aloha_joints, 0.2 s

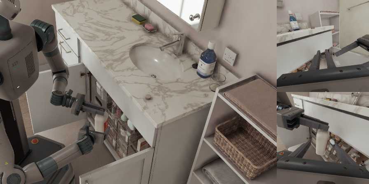R joints 33 25 -58 101 -90 54 -56, 462 103 611, -15 89 -44, 99 17 0, 105. L joints -7 27 -54 134 -65 -79 -111, 451 176 663, 96 23 -18, 23 -97 0, 22. Torso joints 664. Camera 1013 -1008 1950, -22 72 -65, 93 36 8
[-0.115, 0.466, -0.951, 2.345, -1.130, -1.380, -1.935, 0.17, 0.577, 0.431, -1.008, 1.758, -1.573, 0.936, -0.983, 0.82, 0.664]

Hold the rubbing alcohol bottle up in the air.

[-0.115, 0.467, -0.950, 2.345, -1.132, -1.377, -1.935, 0.11, 0.576, 0.432, -1.005, 1.759, -1.572, 0.939, -0.984, 0.82, 0.689]
